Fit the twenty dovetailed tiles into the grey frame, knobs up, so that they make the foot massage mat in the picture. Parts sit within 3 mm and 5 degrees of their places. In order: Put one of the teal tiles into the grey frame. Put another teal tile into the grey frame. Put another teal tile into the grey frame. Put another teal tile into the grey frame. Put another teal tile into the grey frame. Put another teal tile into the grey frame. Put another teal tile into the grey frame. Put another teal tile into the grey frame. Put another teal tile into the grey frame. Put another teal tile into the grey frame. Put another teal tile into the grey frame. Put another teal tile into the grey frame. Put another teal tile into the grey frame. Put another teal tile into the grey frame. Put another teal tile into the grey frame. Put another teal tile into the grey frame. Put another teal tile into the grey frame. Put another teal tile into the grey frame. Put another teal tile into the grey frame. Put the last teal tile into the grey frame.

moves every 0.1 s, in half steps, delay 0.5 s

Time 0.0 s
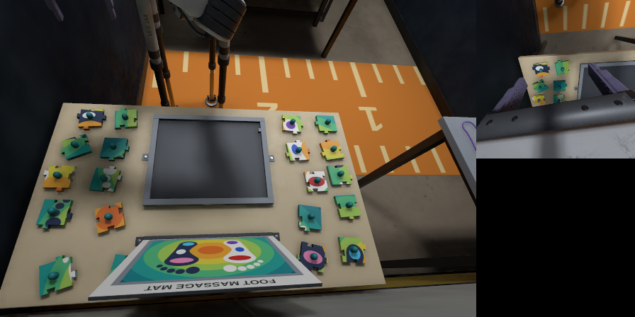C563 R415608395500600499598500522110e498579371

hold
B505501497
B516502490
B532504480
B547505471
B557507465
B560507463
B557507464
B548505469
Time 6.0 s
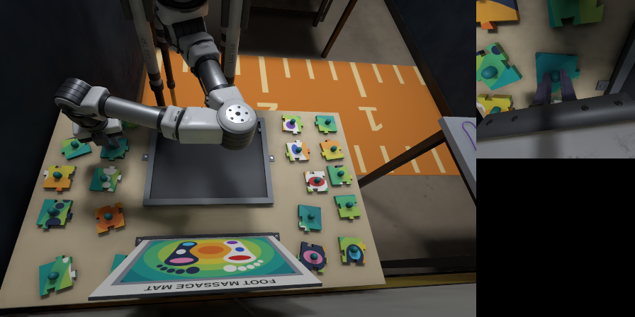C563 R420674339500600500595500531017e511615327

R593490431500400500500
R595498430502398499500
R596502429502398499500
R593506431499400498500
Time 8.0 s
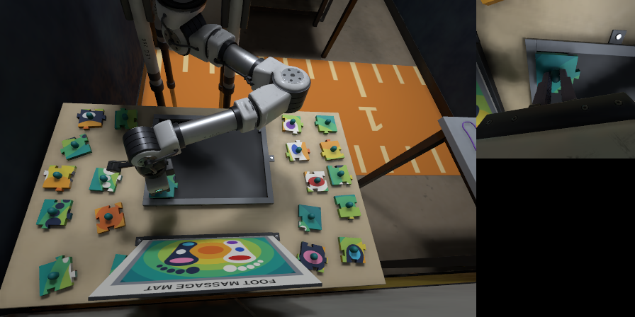C563 R463670308500600500467500594017e542610352

R500506500
R499512498500500500510
hold
R500504500
hold
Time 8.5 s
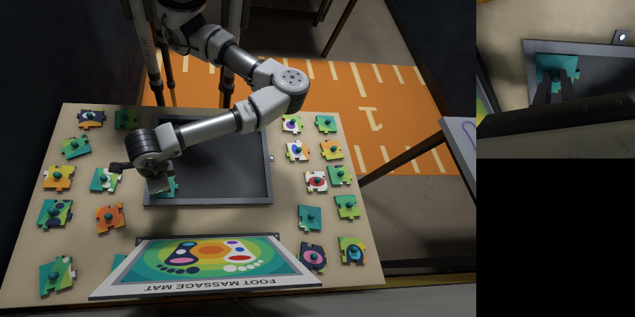C563 R463672307500600500467500594017e542611352

hold
hold
R499496498500500500509
R495474498500502500500
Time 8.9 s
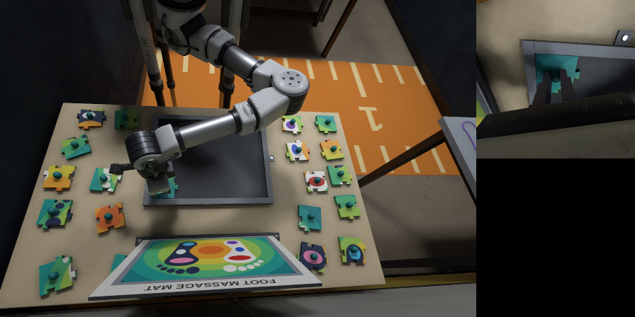C563 R462674307500600500467500594026e542612351

R482452496500510500500
R445446485500530500500
R405456472500550500500
R374476463500564500500
R364490461500572500500
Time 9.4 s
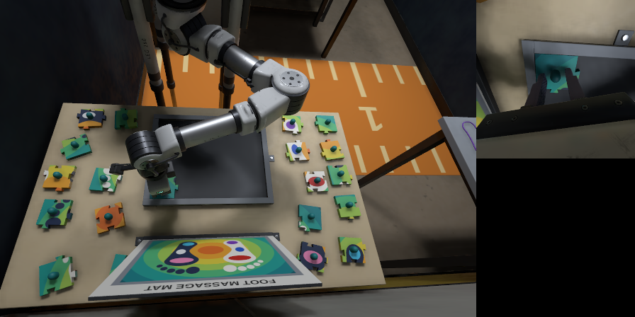C563 R462672307500600500467500594036e542611351

R361500460498574501500
R361502460498574501500
R360502458498574501500
R363502459498574501500
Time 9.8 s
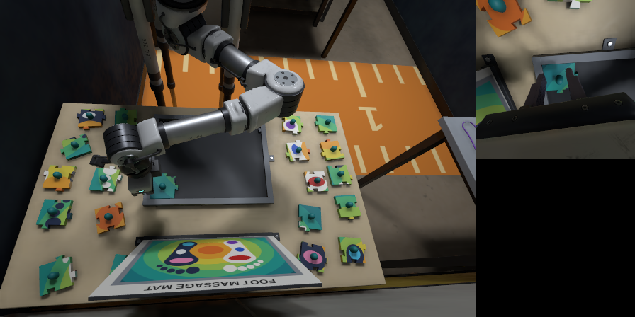C563 R449663303500600500491500600036e529607339

R376506462498566501500
R393512469498556501500
R423518476498540501500
R453520483498526501500
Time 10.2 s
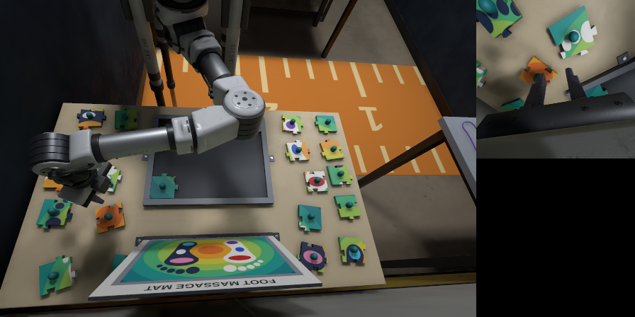C563 R421663296500600500541500591036e503608325

R479514490498512501500
hold
R500502500
hold
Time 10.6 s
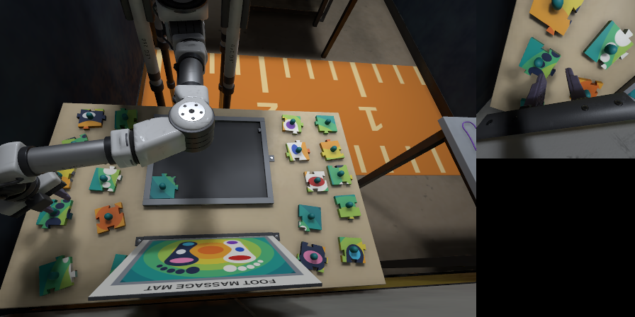C563 R397664289501600500576499565036e480610320

hold
hold
R501522497
R503544496501500502491
